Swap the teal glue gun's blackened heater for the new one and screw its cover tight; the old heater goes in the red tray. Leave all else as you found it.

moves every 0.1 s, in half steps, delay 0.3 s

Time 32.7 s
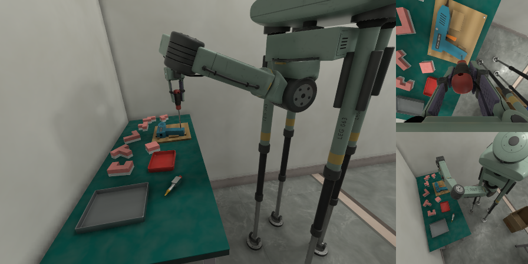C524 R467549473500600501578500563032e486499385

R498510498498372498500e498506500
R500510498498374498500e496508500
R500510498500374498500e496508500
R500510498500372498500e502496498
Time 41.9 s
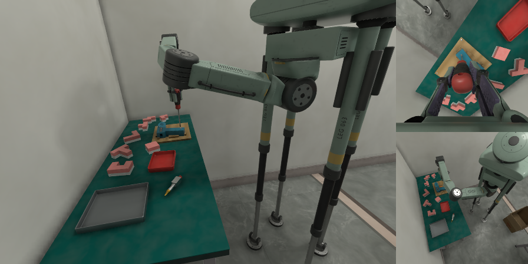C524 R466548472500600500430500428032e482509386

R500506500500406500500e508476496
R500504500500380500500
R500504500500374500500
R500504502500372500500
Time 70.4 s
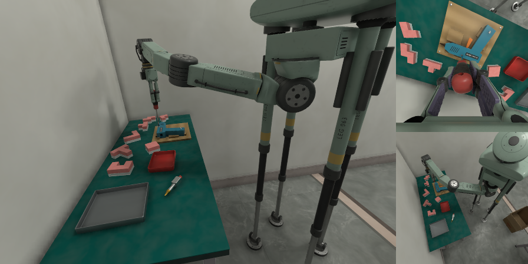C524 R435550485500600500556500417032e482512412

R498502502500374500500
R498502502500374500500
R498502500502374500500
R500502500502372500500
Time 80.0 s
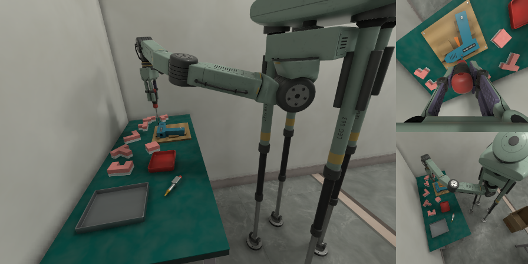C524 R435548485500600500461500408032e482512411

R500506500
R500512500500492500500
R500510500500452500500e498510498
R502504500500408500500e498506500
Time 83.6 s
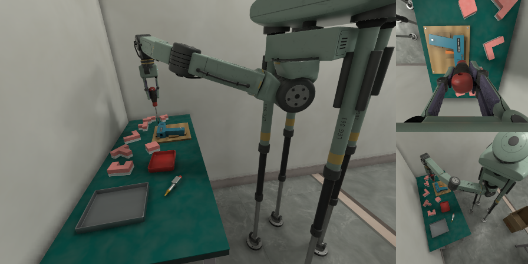C524 R435544484500600501401500489032e484504411

R556506392506530520500
R556508392502530520500
R558510390500532520500
R558508390496532522500e560518372
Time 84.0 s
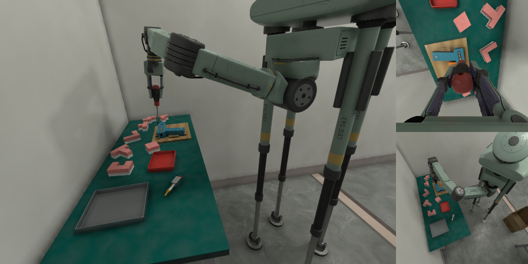C524 R446541462484598510402483509032e488500373

R558508392490532520500
R556510388486534520500
R552508388482536516500
R552508384476536514500e580526410
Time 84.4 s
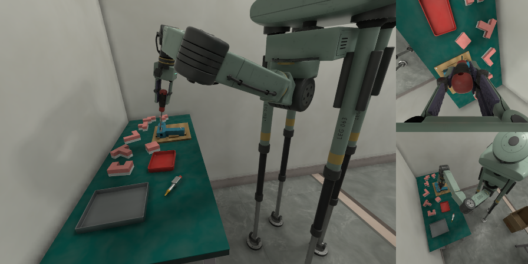C524 R456543442472595513409469527032e497502352

R544504386474536508500
R538504382472540502500
R530500376470542494500
R522498376472542486500
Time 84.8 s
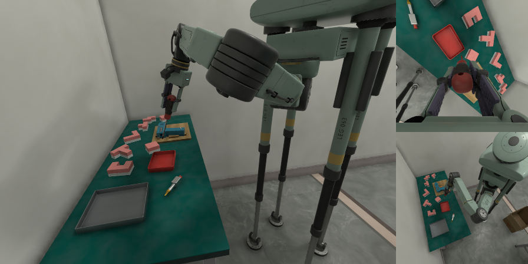C524 R467545419463593508423465553032e513506331

R510494376474544478500e576500462
R500494376480544472500e574476476
R492494376486542468500e560470486
R484496378492540464500e538466498
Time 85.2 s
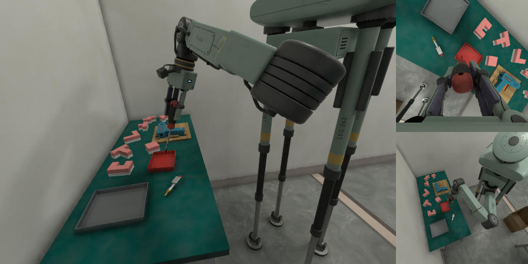C524 R472545394470595501441481578032e529512318

R478498380496538462500e512476504
R476502380500538462500e496474510
R474510382506536462500e482478514
R476518386510532464500e470480518
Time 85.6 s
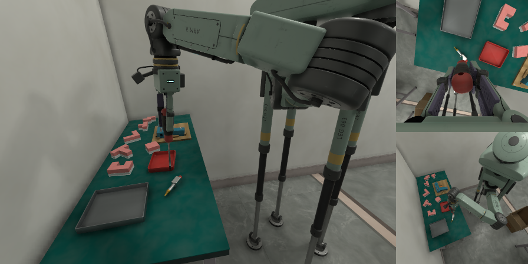C524 R470544368493600499465499594032e541507314

R482532396508520470500e470498512
R490540408502508478500e480494510
R494552416500502480500e478502508
R492556430500500482500e470516506
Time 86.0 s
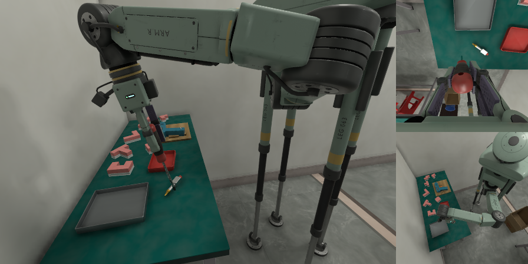C524 R464547342522597504489499599032e537504317

R484566452500500480500e452520514
R474568474500500480507e440518524
R456560490498502492500
R442556494498502506500
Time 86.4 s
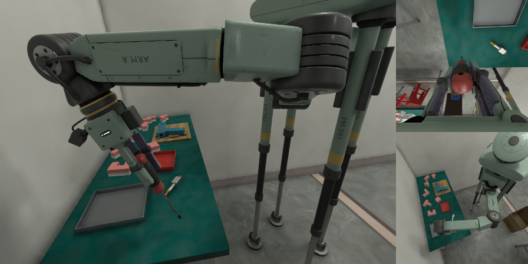C524 R463557328535594505489499599031e533505318

R436554494498500514500
R442558494496500518500
R450562496496500518500
R458558498496500516500
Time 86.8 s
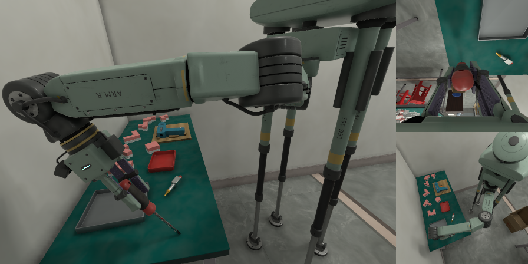C524 R454569325539592504490499599032e522510323

R464556500498500516500
R470556500498500514500
R478554498500500512500
R482548500500500512500
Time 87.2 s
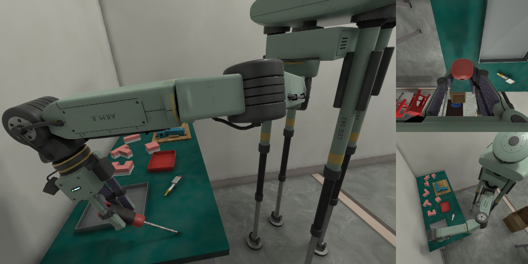C524 R444580324529596503490500599032e517516324

R488540500498500510500
R492534500498500508500
R496528500500500506500
R498520500500500504518
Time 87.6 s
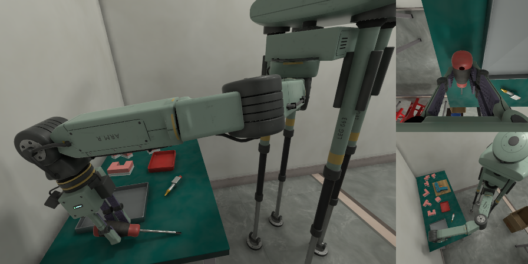C524 R440591324521598502490500599031e517522323

R498510500
R498504500500500502500
R500500500
hold
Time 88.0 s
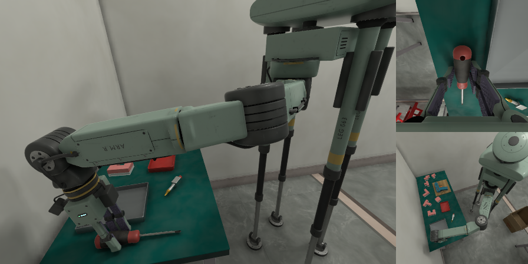C524 R439596324518598501490500600036e518524322

hold
hold
hold
R500470500
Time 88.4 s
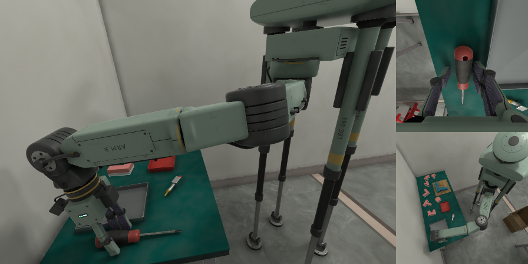C524 R439596324517598501490500600050e518524322

R500438502
R500404506
R502398516500500502507
R504418542496502518500
R510450572490502532500
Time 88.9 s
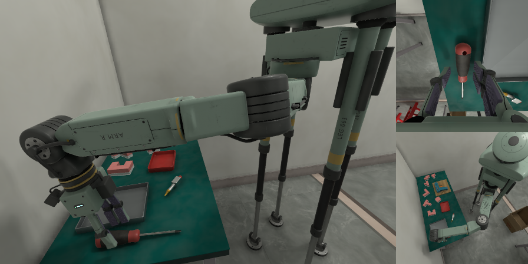C524 R439588324517599501490500600050e518521322

R516478596488504540500
R516490612490504542500
R518500620494506538500
R518500620498506534500
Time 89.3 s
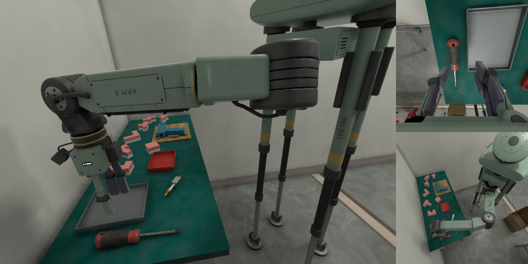C524 R440573335502600496491504600057e526511320

R518502618500504528500e510494498
R518502618502504522500e488524496
R518502618506506516500e474530500
R518500616508506514500e466512512
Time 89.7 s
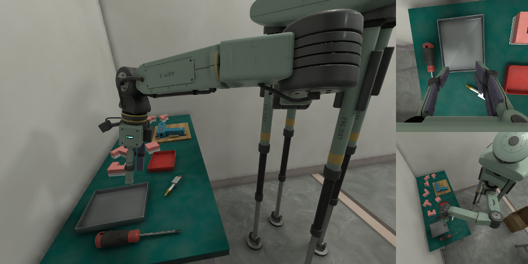C524 R444572359475597492493507600057e536504317

R518500618508506510500e456500522
R520500620508506504500
R520500620510506500500
R520500618510506498500
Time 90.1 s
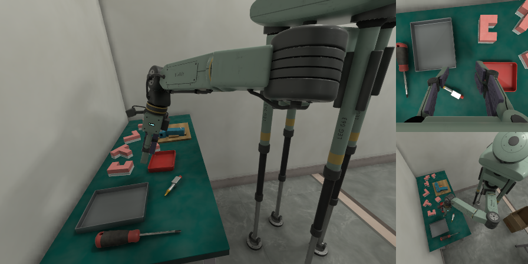C524 R448573386463593497496502600057e529507319

R520500616510508496500
R520500616508508496500
R520500616506506496500
R520500616506506496500
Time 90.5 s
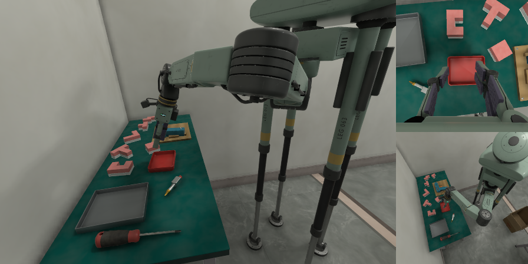C524 R453573411464593504501496600057e516506328

R520500618504506496500
R520500616502506498500
R520500616498504502500e434500598
R520500614496504504500e434520602
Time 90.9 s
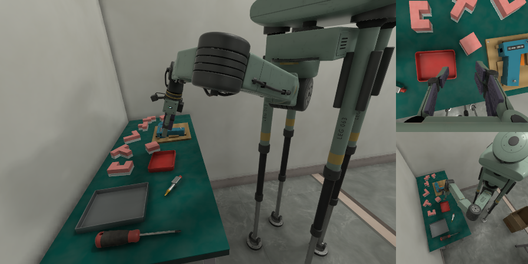C524 R457573432467594509505493600057e505506339

R520500618494502508500e438518616
R518502610492502510500
R516516586494500510500
R510528560496500508500
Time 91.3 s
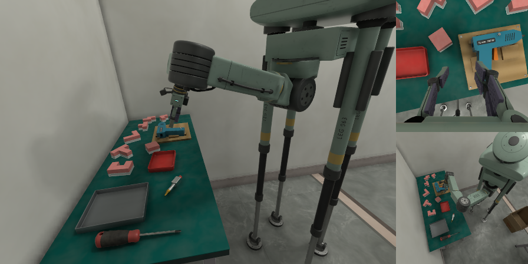C524 R461573456466594507508495600057e491506359

R504524526
R502508508500500502500
hold
R500500500
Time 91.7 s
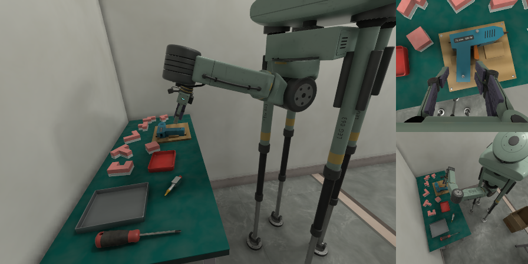C524 R464576473460592503508500600057e484507380

R498506500
R498526500
R500546500
R500556500
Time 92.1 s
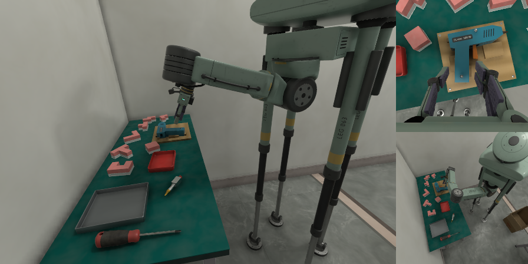C524 R464577473460591503508500600057e483507382

R500552500
R500532500
hold
hold
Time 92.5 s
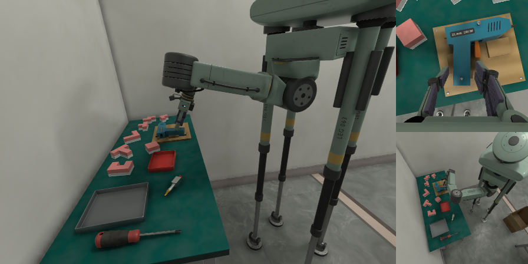C524 R463586473460591503508500600057e482511383

R500498500500500500479
R500500500
hold
hold
hold
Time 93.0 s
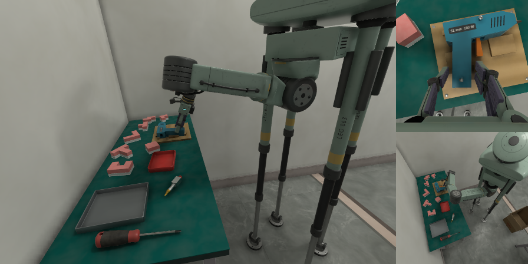C524 R464589473460591503508500600056e481513383

hold
hold
R500500500500500500492
hold
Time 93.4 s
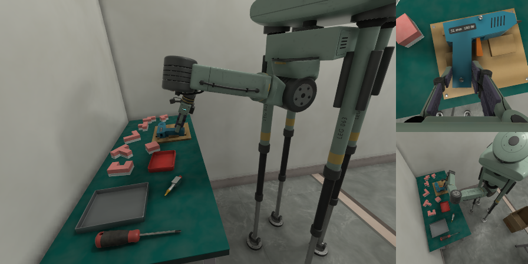C524 R464589473460591503508500600041e481513383

hold
hold
hold
R500486500
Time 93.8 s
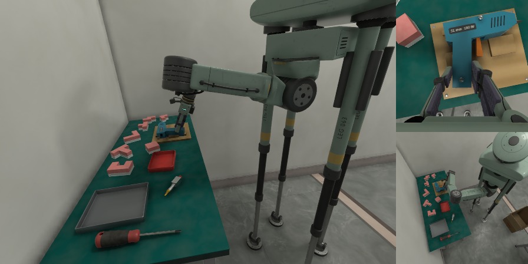C524 R464589473460591503508500600040e481513383

R500472500
R500456500
R500450508
R504456544
R512472584
R516486608
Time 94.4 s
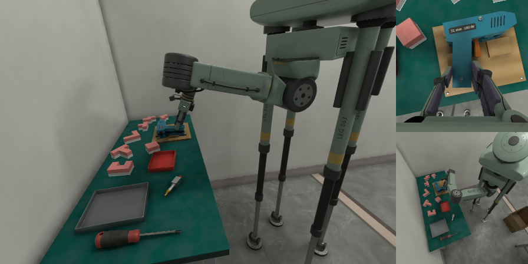C524 R464584473460591503508500600040e482511382

R516494612
R512500592
R510500572
R506500538
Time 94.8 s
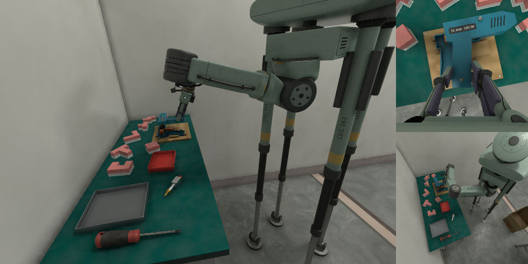C524 R466577488460592503507500600040e482509397

hold
hold
hold
hold
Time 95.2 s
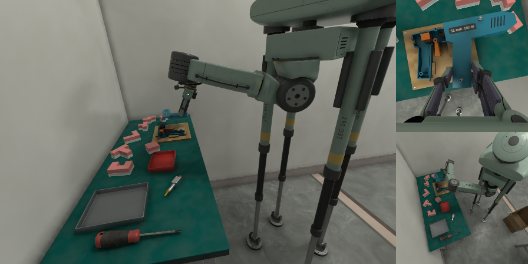C524 R468577503460592503507501600040e482510412

R504500526500496500500
R508500552500492500500
R514500580500488502500
R516500592500486502500
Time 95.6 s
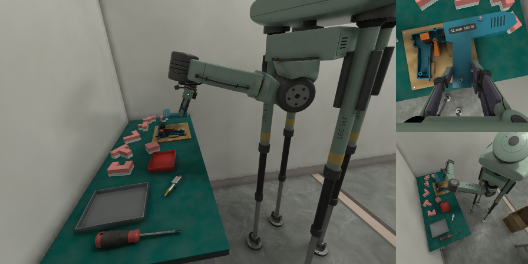C524 R468577502460591503508500600040e482510411

R520500600502484502500
R520504596502484502500
R516516576502488502500
R510528554502492502500
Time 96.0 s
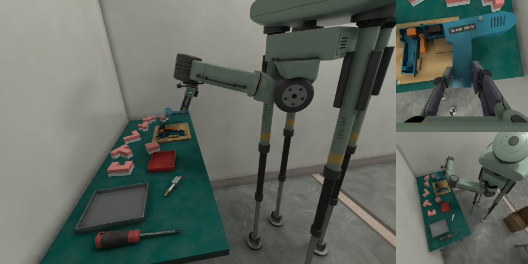C524 R470577517460592499500501600040e486513428

R504540528
R502548512
R500550504500500500500
R500550500
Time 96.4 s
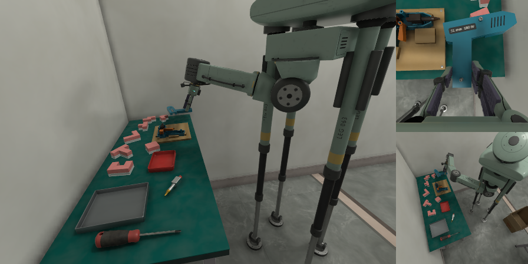C524 R473581533460591496490500600040e494517445

R498544500
R500536500500500500516
R500522500
hold
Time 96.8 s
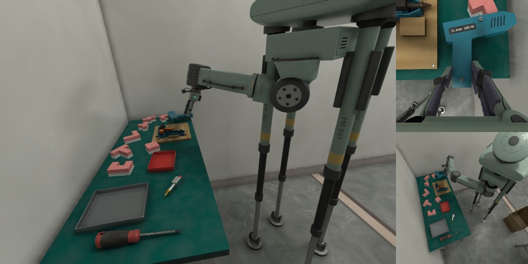C524 R474591535460591496490500599040e495523448

hold
hold
hold
hold
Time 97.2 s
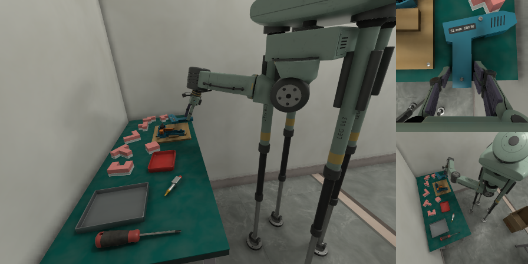C524 R474596535460591496490500599055e495525448

hold
R500470500
R500438500500500500476
R494410494502500500500
R484406484506494498500
R472430470524476490500
